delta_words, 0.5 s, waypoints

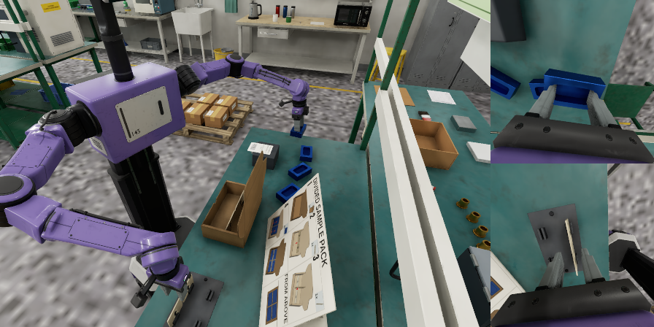R -196 721 324, 0 100 0, -95 0 31, 35. L 278 700 1155, 11 99 -5, 42 0 91, 59. Base. Camera 820, 0 63 77, 100 0 0

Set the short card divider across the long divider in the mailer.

R left 3 down 19 near 15 tipaway 0 L up 1 open 10 B500500500
